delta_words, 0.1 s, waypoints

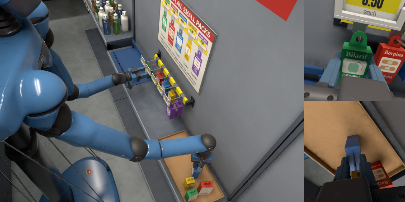R 280 1099 522, 0 100 0, 99 0 -13, 22. L 17 1035 1146, 92 1 40, 40 0 -92, 49. Base. Camera 1988, 3 76 65, 100 -4 0

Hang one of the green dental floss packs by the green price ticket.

R down 5 tipaway 0 L right 36 down 1 away 15 tipaway 0 close 4 B500500500
